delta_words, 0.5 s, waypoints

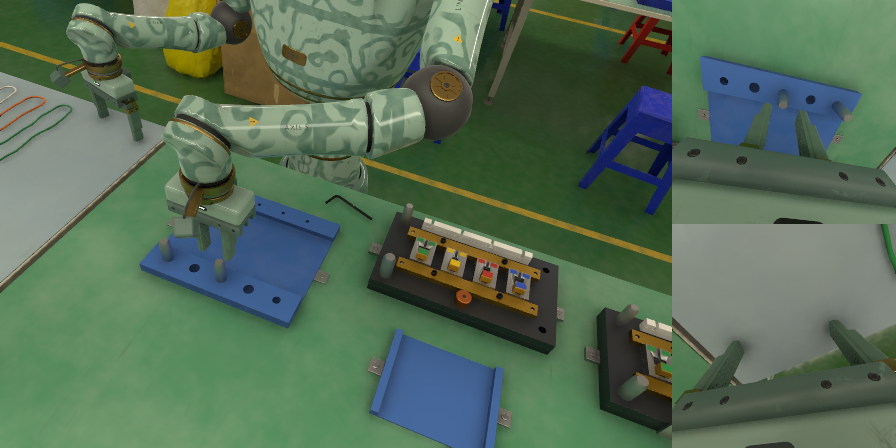R -411 630 851, 0 100 0, -80 0 60, 110. L -124 545 448, -1 100 0, -93 -1 36, 32. Base. Camera 644, 8 73 68, 99 -11 0

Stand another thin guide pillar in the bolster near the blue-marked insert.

R right 0 L right 1 down 55 tipaway 0 B500500500
